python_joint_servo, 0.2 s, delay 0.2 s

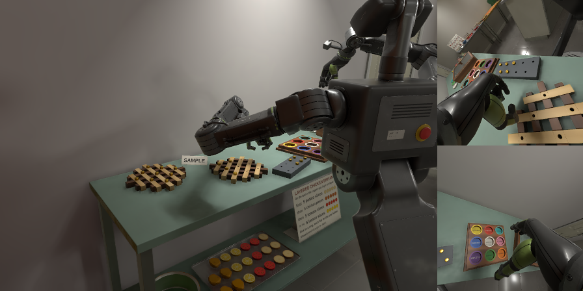R joints 117 36 -84 109 -98 93 -108, 464 -103 328, 1 0 -100, 100 0 1, 96, tips 15 -12 123, 21 106 124, 4 106 125, -13 107 122, -28 104 102. L joints 51 53 -46 97 103 -86 -64, 426 220 70, 0 -2 -100, 18 98 -1, 13, tips 17 -27 106, 18 -67 108, 7 -44 74, -10 -40 66, -21 -39 59. Torso joints 416. Base. Camera -663 638 484, 92 -21 -32, -22 -98 0
right.servo_j([2.046, 0.636, -1.461, 1.907, -1.706, 1.622, -1.882])
right.gripper.move(0.096)
right.move_thumb(0.015, -0.012, 0.123)
right.move_index(0.021, 0.106, 0.124)
right.move_middle(0.004, 0.106, 0.125)
right.move_ring(-0.013, 0.107, 0.122)
right.move_little(-0.028, 0.104, 0.102)
left.servo_j([0.892, 0.927, -0.811, 1.700, 1.800, -1.506, -1.124])
left.gripper.move(0.013)
left.move_thumb(0.017, -0.027, 0.106)
left.move_index(0.018, -0.067, 0.108)
left.move_middle(0.007, -0.044, 0.074)
left.move_ring(-0.010, -0.040, 0.066)
left.move_little(-0.021, -0.039, 0.059)
torso.move(0.416)
base.move(0.000, 0.000, 0.000)

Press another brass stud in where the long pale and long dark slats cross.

left.servo_j([0.919, 0.753, -0.898, 1.806, 1.680, -1.459, -0.937])
left.gripper.move(0.014)
left.move_index(0.017, -0.068, 0.108)
left.move_ring(-0.010, -0.040, 0.065)
